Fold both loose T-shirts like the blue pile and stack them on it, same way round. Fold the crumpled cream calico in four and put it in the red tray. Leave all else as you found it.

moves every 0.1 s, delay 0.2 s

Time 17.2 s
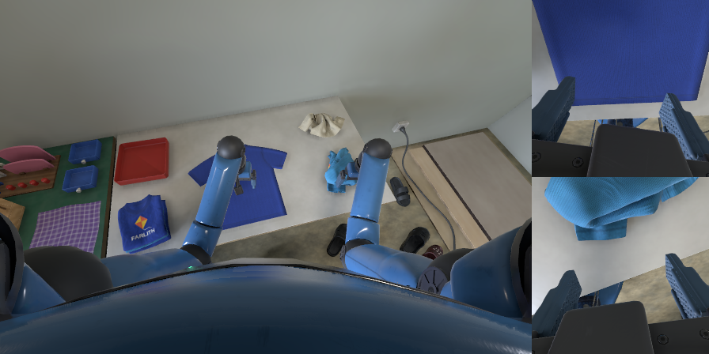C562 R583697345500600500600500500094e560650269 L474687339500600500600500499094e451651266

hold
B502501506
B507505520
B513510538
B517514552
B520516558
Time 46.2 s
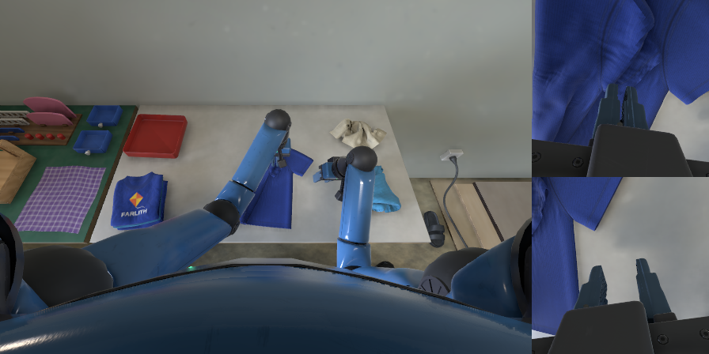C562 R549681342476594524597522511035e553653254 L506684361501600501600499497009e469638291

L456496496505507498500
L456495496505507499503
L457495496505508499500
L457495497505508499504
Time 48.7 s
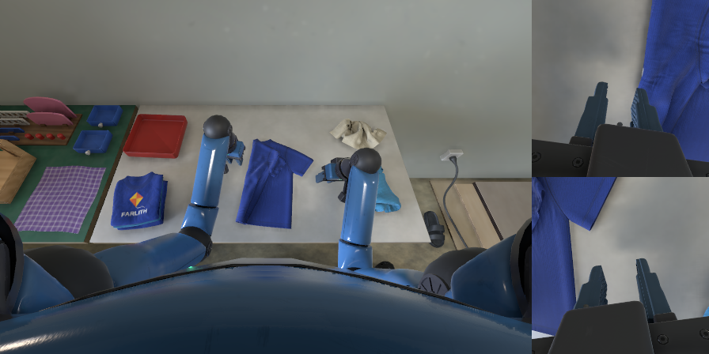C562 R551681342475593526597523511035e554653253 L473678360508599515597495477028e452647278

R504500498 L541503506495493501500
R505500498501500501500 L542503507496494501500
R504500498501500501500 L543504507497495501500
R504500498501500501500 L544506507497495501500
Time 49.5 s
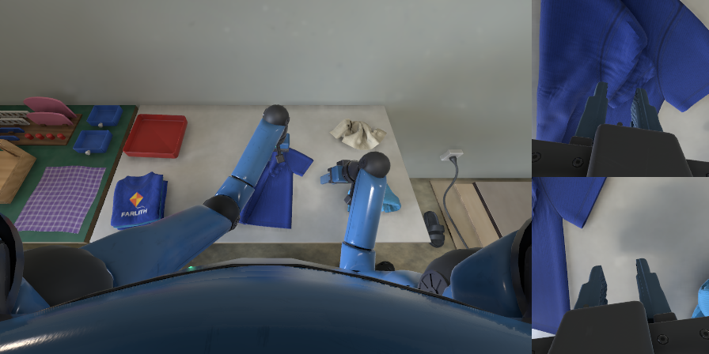C562 R555681341473592528596525511035e554653251 L510683366502600503600498496028e471635295

L509517500
L502511500
hold
L500500500
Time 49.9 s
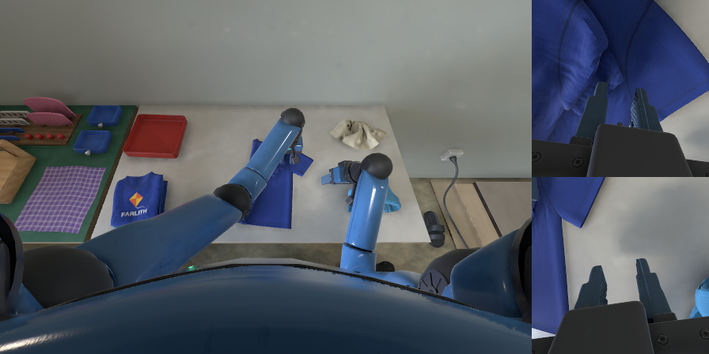C562 R556681340472592529596526512035e553653250 L519690367500600500600500499028e477629299

hold
hold
L500502500
L499506500
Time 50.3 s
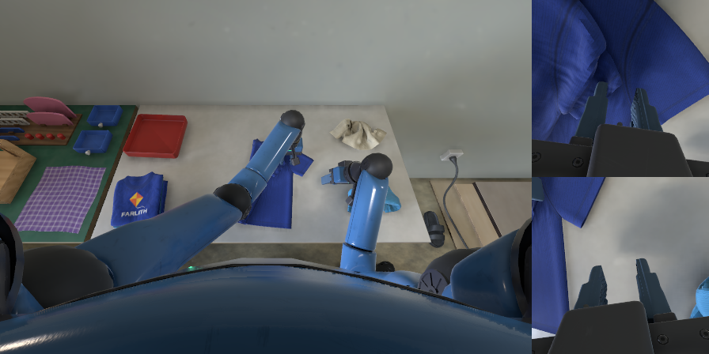C562 R556681340472592529596526512035e554653250 L520691367500600500600500499028e477629299

L499507501
L499507501
L499507500
L499507500
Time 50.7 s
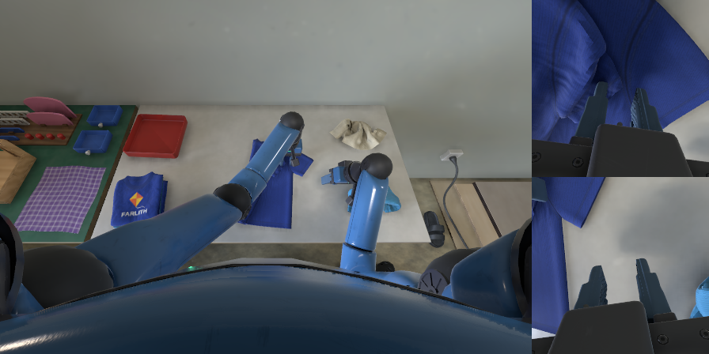C562 R556681340472592529596526512035e554653250 L519693367500600500600500499028e477629299

R500499499
L500500500
hold
hold
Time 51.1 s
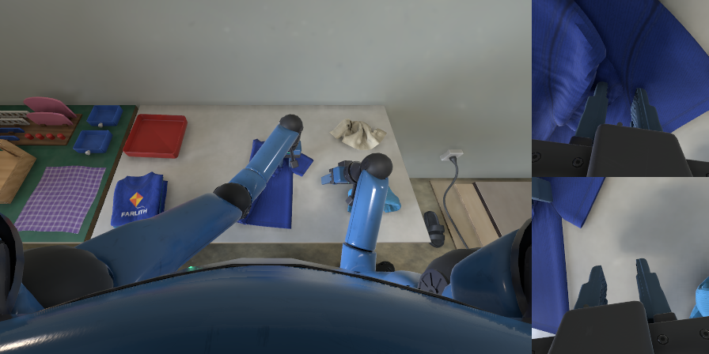C562 R556681340472592529596526512035e554653250 L519696367500600500600500499028e477629299

L499500500499500501493
L498500500499500501488
L497500500500500500500
L497500500500500500482
L497500500
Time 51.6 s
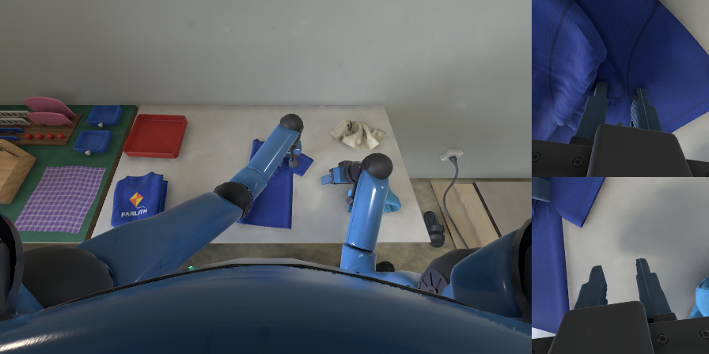C562 R556681340472592529596526512035e554653250 L519696368499600499600501499028e477628300

L498499500500500500496
L498500499
L498500500500500500495
L497500500
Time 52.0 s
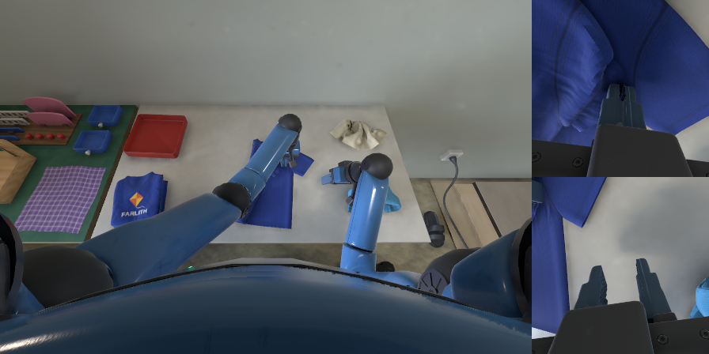C562 R556681340472592529596526512035e554653250 L518696368500600499600500499003e477629300

hold
L499500500
hold
hold
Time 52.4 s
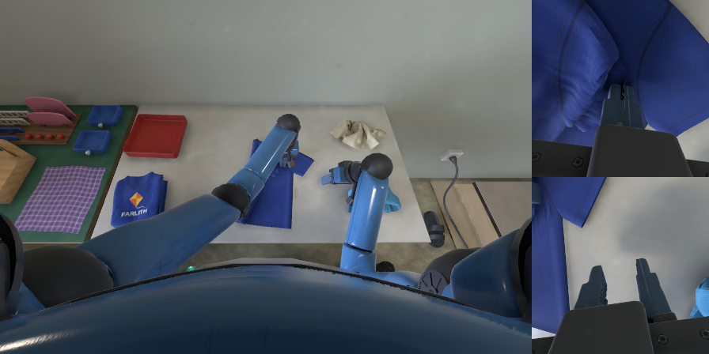C562 R556681340472592529596526512035e554653250 L516696367500600499600500499002e476630299

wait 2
L499491500502500500500
L497481501504500501500
L495474501506500503500
L492469503507500503500
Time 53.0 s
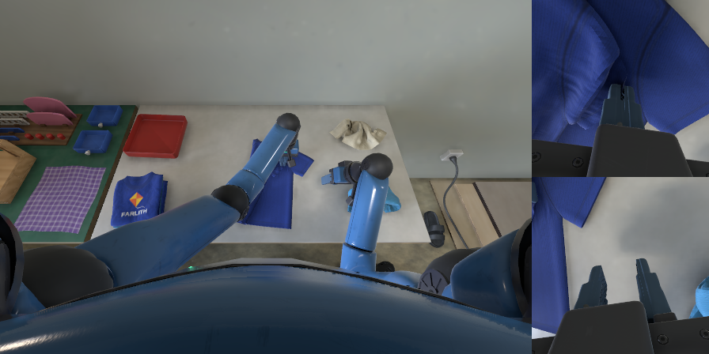C562 R556681340472592529596526512035e554653250 L516694368500600501600500499002e476630299

L486469503506500501500
L480470503505500499500
L474473503505500499500
L470475504506500499500
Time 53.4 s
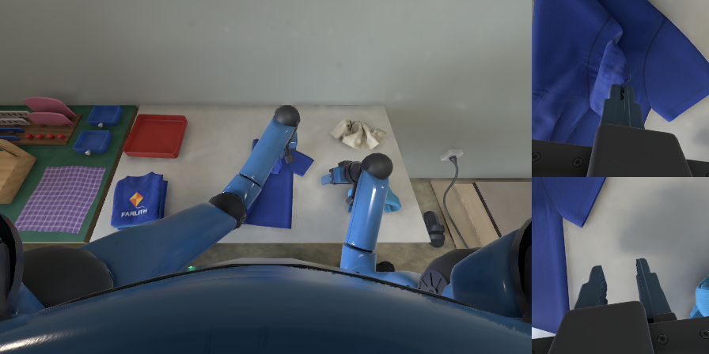C562 R556681340472592529596526512035e553653250 L511680369497599511600503499002e473634295

L467480504506500498500
L467484504505500498500
L467488504503501497500
L467491504501501496500
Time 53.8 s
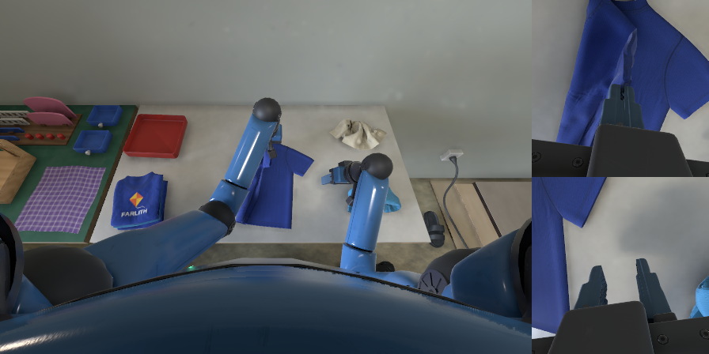C562 R556681340472592529596526512035e554653250 L498670371501598520600500499002e467639291

L466494504500500495500
L464495504500500495500
L464496504501501495500
L465497504501501495500
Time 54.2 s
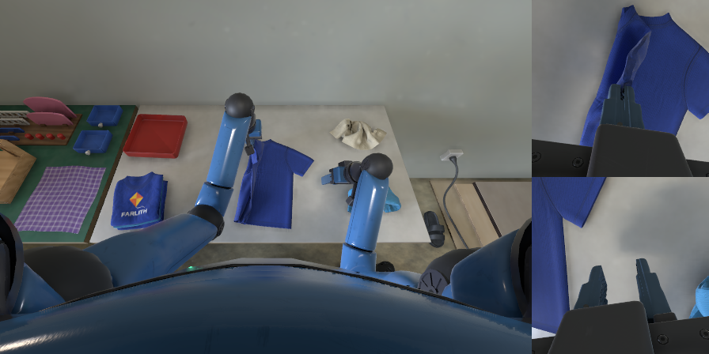C562 R556681340472592529596526512035e554653250 L483666372507597522600493499002e459641290

L465500503500500494500
L466503503499500494500
L467508503498501494500
L468513502498501494500
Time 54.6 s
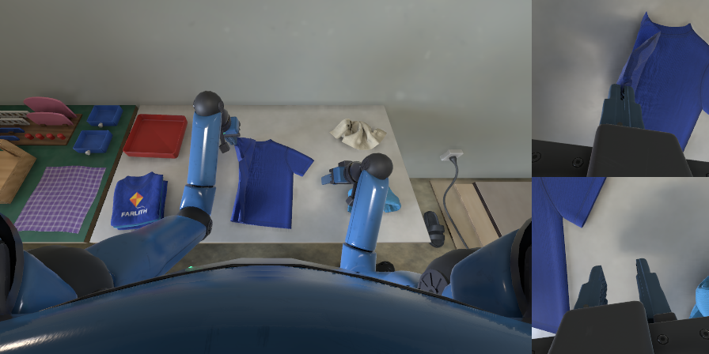C562 R556681340472592529596526512035e554653250 L467666374516596522599484497002e451643289

L468517502498501494500
L469518501498501494500
L470518501498500494500
L471519501498500494500
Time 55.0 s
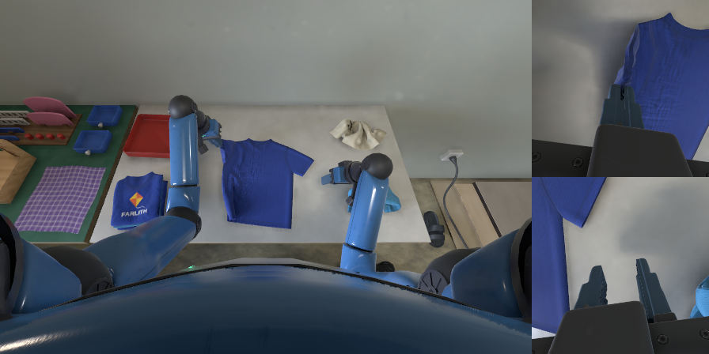C562 R556681340472592529596526512035e554653250 L453672375525595518597475496002e443643289

L471520501498501495500
L472521500498501495500
L474523500498501495500
L476524500497501495500
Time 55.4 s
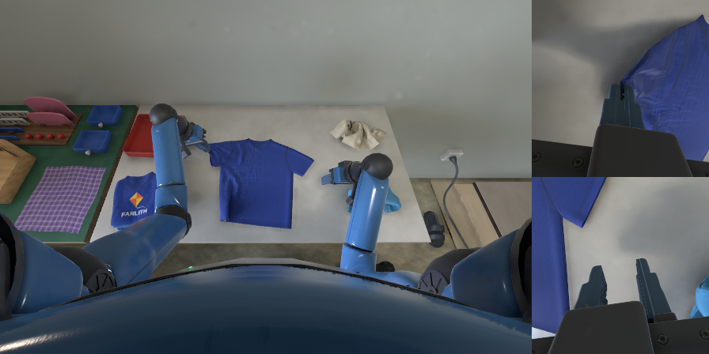C562 R556681340472592529596526512035e554653250 L440681375534593515594466496002e437642290

L480520500498500496500
L486514500499500497500
R500500500 L493507500
L498501500
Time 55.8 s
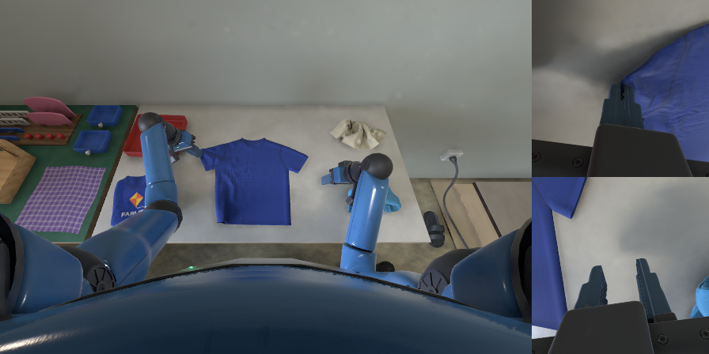C562 R556681340472592529596526512035e554653250 L431690375541591511591459497002e431640292

hold
hold
hold
hold
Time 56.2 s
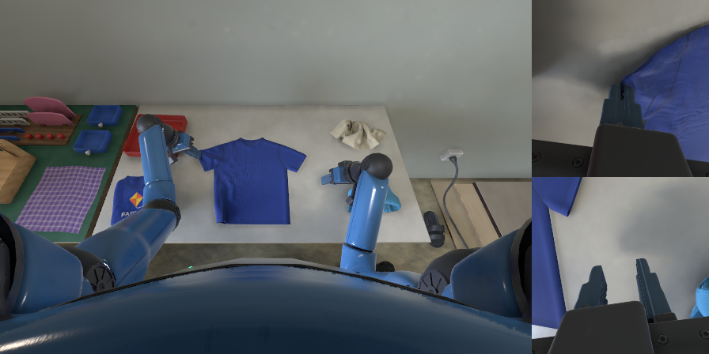C562 R556681340472592529596526512035e554653250 L429691375541590511591459497002e430639293

L502495500500500503500
L505488500500500506500
L509482500501499509500
L512479500501499511500
L516478499501499512500
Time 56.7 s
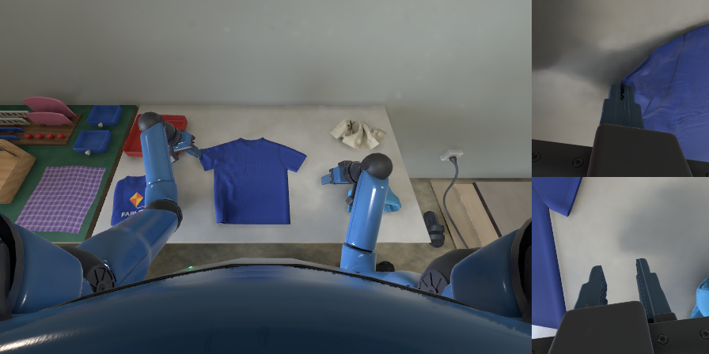C562 R556681340472592529596526512035e554653250 L431689375537592511593463497002e431640292

L519478500502499512500
L522481500502499512500
L524484500501499512500
L526486500501499512500
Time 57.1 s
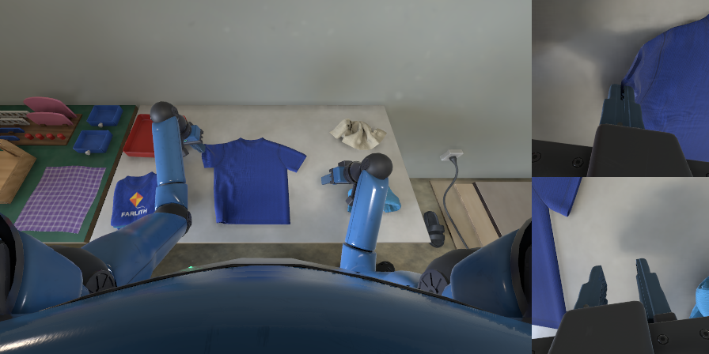C562 R556681340472592529596526512035e554653250 L437679376520597514598480497002e438642291

L527488500501499511500
L528491501501499511500
L528493501501499511500
L529496500501499511500
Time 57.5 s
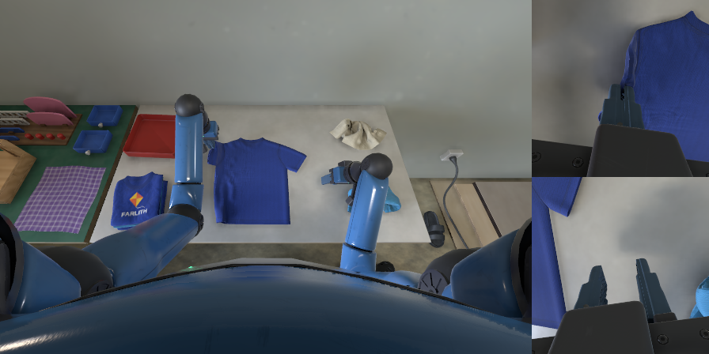C562 R556681340472592529596526512035e554653250 L448673375502599516600498499002e446642291

L529498499501499511500
L529500500501500510500
L529502500502500510500
L528505500502499511500
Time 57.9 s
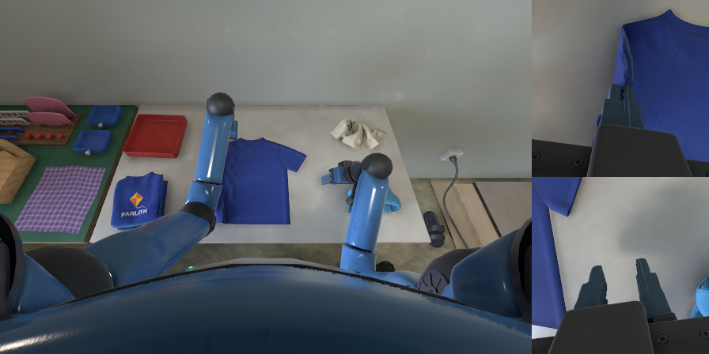C562 R556681340472592529596526512035e554653250 L461671376485597518599515501002e454641291

L528507500501499511500
L527509500501499511500
L527511500501499511500
L525514500502499511500
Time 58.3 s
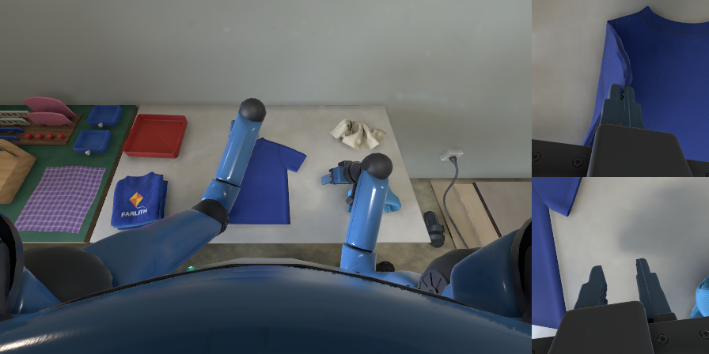C562 R556681340472592529596526512035e554653250 L474673376469593520595531502002e463639293

L523516500502499511500
L522518500501499511500
L520520500501499511500
L516521500501500511500
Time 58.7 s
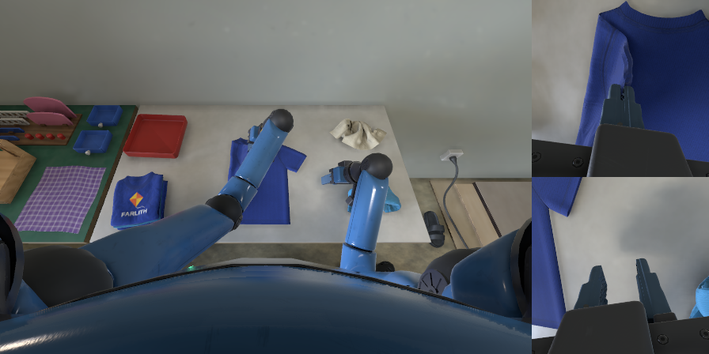C562 R556681340472592529596526512035e554653250 L485680376453586521588547505002e473635294

L512521500501500511500
L508517499501499508500
L505511499501500505500
L503508500501500503500
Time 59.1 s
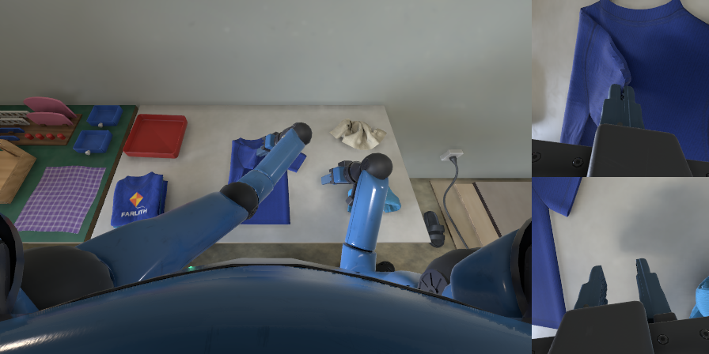C562 R556681340472592529596526512035e554653250 L492689376438576522578562507002e483625300

L502506500500500503500
L501504499e515466517
L500501499500500501500e508482509
hold
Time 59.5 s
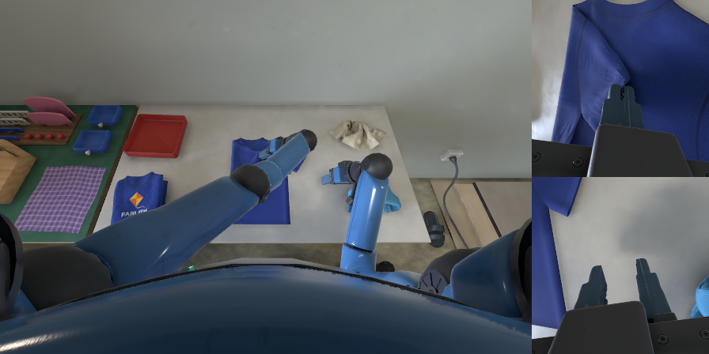C562 R556681340472592529596526512035e554653250 L494693376433571522574567508002e490614306

hold
hold
hold
L500500499500500500514
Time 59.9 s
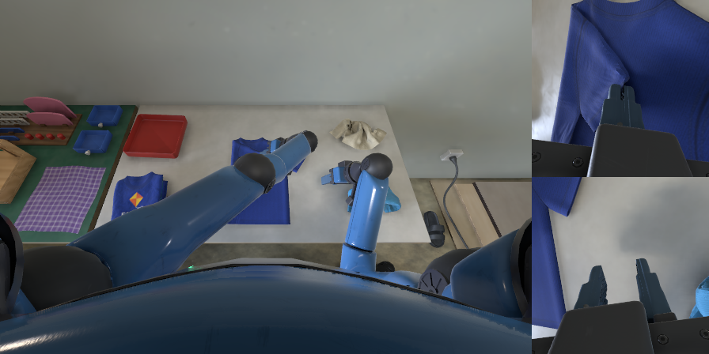C562 R556681340472592529596526512035e554653250 L494693376433571522574567508002e492610308

hold
hold
hold
hold
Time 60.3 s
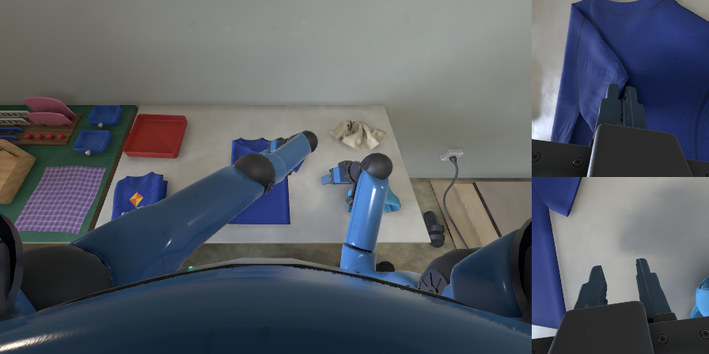C562 R556681340472592529596526512035e554653250 L494693376433571522574567508013e492610308

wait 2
L505494498e494519489
L509488494e492530481
R500499500 L507487491500500499500e490531479
R500499501 L503486490500500497500
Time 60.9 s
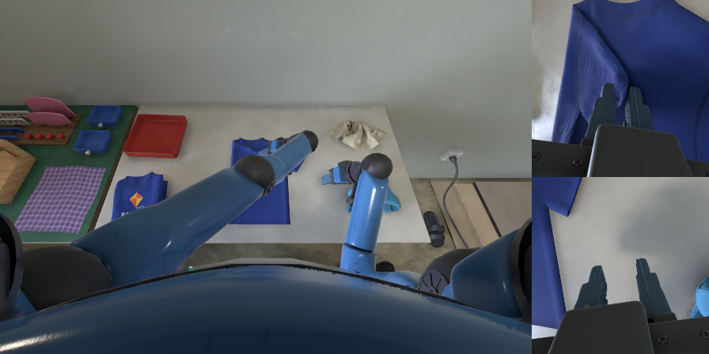C562 R556681340472592529596526512035e554653250 L495692375433571522574567508016e491613306

R500500503 L499487489500500495500
R500500503 L498487489500501495500
R500500503 L498487490500501496500
R499500505500500499500 L497489486500500494503
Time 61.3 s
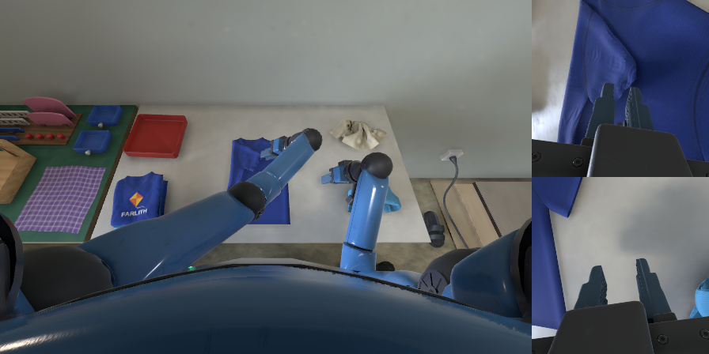C562 R556681341472592529596526512035e554653251 L497686371436574523577564508016e485627297

R499500509498500497500 L494494477500501489500
R497501512496499496497 L488497470500502486507
R493501516496498495500 L482499466501502485500
R489502518495498493500 L479501464501502485510
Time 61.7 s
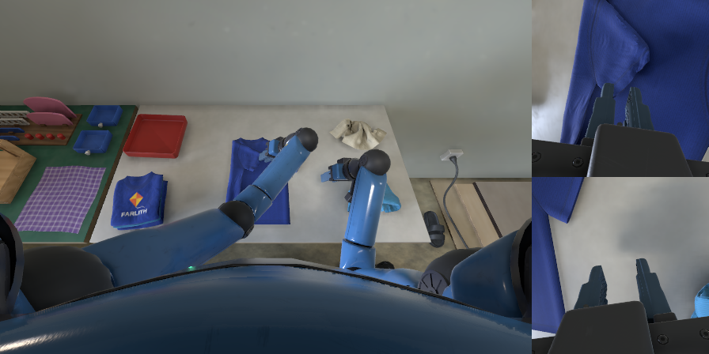C562 R555681344474592528596524511035e554653254 L495682364446581524584554506016e477637288

R487504520495498493500 L478502463500502484500
R487504522495498493496 L479502462500502484503
R487504523495499493500 L484501461500502485500
R488505524494498494500 L489501460499501486500
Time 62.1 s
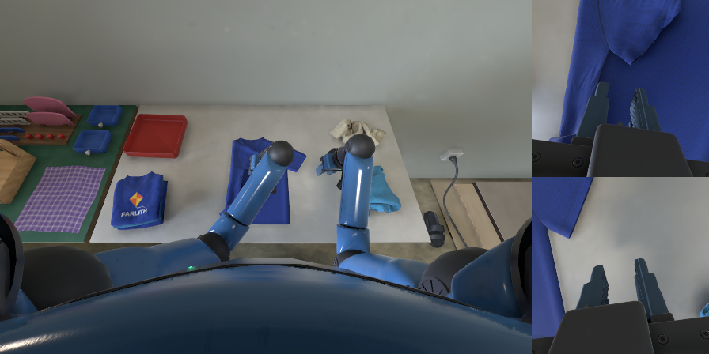C562 R552682350481596521598517512032e555651265 L488682351464590526593536504027e461649270

R489506525494497494500 L492502459497501489500
R489507526494497494500 L495504459495501491500
R490508526494497494500 L497505458495500492500
R491508525494497495500 L498506460495500493500
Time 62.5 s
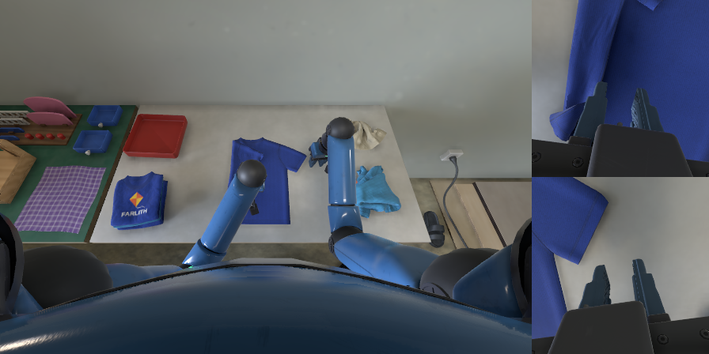C562 R546685362491599511599507515028e552647279 L481682331488596525599512501030e448653253

R493506521495497496500 L499505467496501494500
R495504514497498497500 L500503478497500496500
R498502506 L501501490
hold
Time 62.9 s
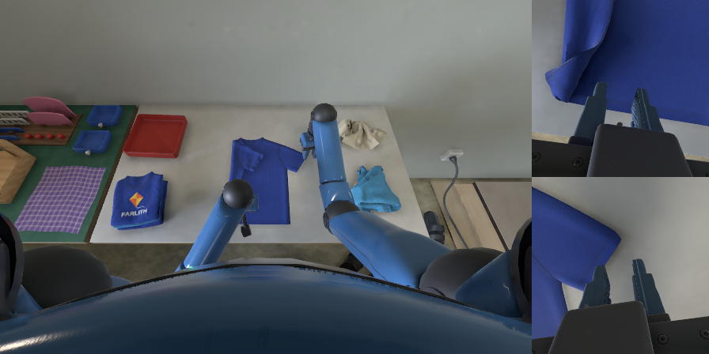C562 R542688372498600502598502519028e549640293 L480684315498598519600502499030e440653239

L500500500
hold
L498498500
L496493499502501500500
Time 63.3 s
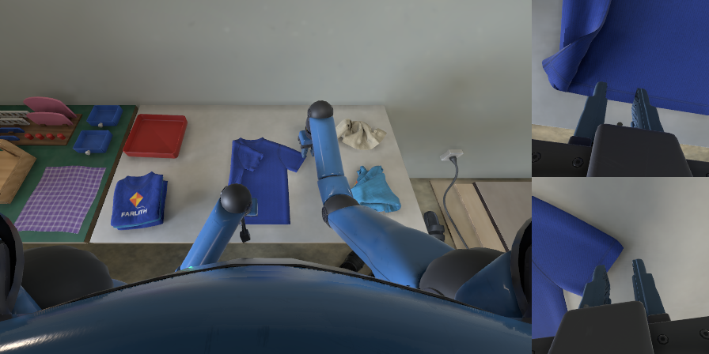C562 R542689375500600500598500520028e548639295 L480685311500598517600500500030e439653238

L492489497503501500504
L487488496504500500500
L481489497505500500500
L475494498
